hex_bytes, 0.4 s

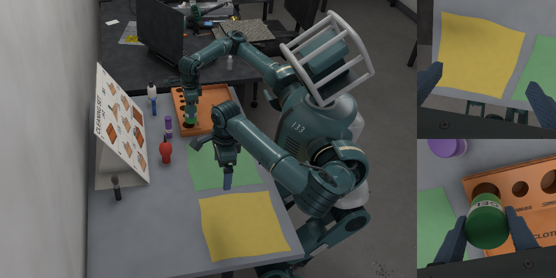R -54 1001 1283, 1 100 1, -21 -1 98, 48. L 56 860 824, 0 100 0, -19 0 98, 110. Base. Camera 1107, 1 67 75, 100 -2 0

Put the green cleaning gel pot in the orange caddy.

85680788E800800800999800800800800800800000800800800
